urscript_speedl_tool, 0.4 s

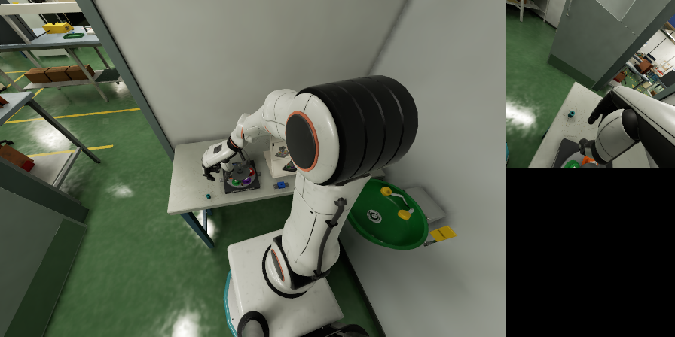R -150 625 427, -2 100 -1, -100 -2 -4, 22, tips 22 37 177, 22 97 178, 9 61 105, -14 57 94, -30 55 84. Base. Head -16 52. Camera 717, 0 79 61, 100 0 0

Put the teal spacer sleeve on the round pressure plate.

speedl(in_tool([0.095, 0.125, 0.069, -0.04, -0.01, -0.30]), a=5)
rq_move(215)
set_thumb([0.000, 0.000, 0.000])
set_index([0.000, 0.000, 0.000])
set_middle([0.000, 0.000, 0.000])
set_ring([0.000, 0.000, 0.000])
set_little([0.000, 0.000, 0.000])
set_base([0.000, 0.000, 0.000])
set_head([0.00, 0.00])
